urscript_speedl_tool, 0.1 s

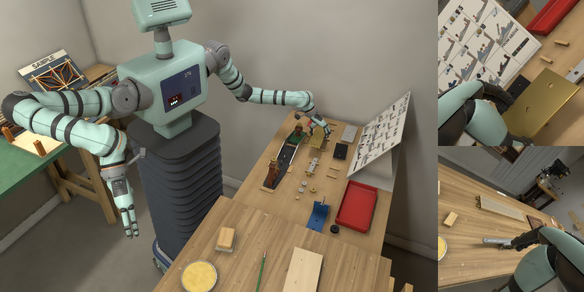R -250 661 532, 0 100 0, 29 0 -96, 81, tips 13 -10 103, 18 89 104, 3 90 105. L 440 1004 1279, 1 100 0, -88 1 48, 52, tips 13 -8 105, 20 -73 105, 5 -73 105. Base. Camera 1081, -3 63 77, 100 5 0

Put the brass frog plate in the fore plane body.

speedl(in_tool([-0.004, -0.002, 0.000, 0.00, 0.00, 0.00]), a=5) # right
rq_move(0) # right
set_thumb([0.000, 0.000, 0.000]) # right
set_index([0.000, 0.000, 0.000]) # right
set_middle([0.000, 0.000, 0.000]) # right
speedl(in_tool([0.207, 0.164, -0.007, 0.00, 0.00, 0.00]), a=5) # left
rq_move(136) # left
set_thumb([0.000, 0.000, 0.000]) # left
set_index([0.000, 0.000, 0.000]) # left
set_middle([0.000, 0.000, 0.000]) # left
set_base([0.000, 0.000, 0.00])
